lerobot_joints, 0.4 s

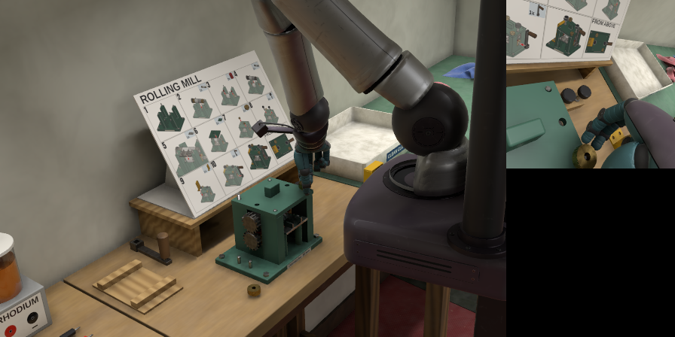R joints -14 45 -40 131 6 -12 46, 382 -203 157, -2 0 -100, 45 -90 -1, 35, tips 15 22 124, 23 72 125, 7 72 125, -10 40 66, -21 39 60. Torso joints 860. Camera -195 950 798, 48 -77 -42, -86 -50 -6
{"j1.pos": -14.2, "j2.pos": 45.4, "j3.pos": -40.3, "j4.pos": 131.2, "j5.pos": 6.3, "j6.pos": -12.1, "j7.pos": 46.0, "grip.pos": 36, "thumb_x.pos": 14.9, "thumb_y.pos": 21.8, "thumb_z.pos": 124.4, "index_x.pos": 23.2, "index_y.pos": 71.7, "index_z.pos": 125.4, "middle_x.pos": 6.7, "middle_y.pos": 71.6, "middle_z.pos": 124.9, "ring_x.pos": -9.7, "ring_y.pos": 40.5, "ring_z.pos": 65.6, "little_x.pos": -21.1, "little_y.pos": 38.6, "little_z.pos": 59.6, "t1.pos": 859.7}

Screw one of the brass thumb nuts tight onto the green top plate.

{"j1.pos": 17.7, "j2.pos": 39.6, "j3.pos": -27.0, "j4.pos": 130.8, "j5.pos": -53.2, "j6.pos": -38.5, "j7.pos": 34.2, "grip.pos": 36, "thumb_x.pos": 14.8, "thumb_y.pos": 21.3, "thumb_z.pos": 124.4, "index_x.pos": 23.3, "index_y.pos": 72.2, "index_z.pos": 125.4, "middle_x.pos": 6.7, "middle_y.pos": 71.8, "middle_z.pos": 124.9, "ring_x.pos": -9.8, "ring_y.pos": 40.5, "ring_z.pos": 65.4, "little_x.pos": -21.2, "little_y.pos": 39.2, "little_z.pos": 59.3, "t1.pos": 858.5}
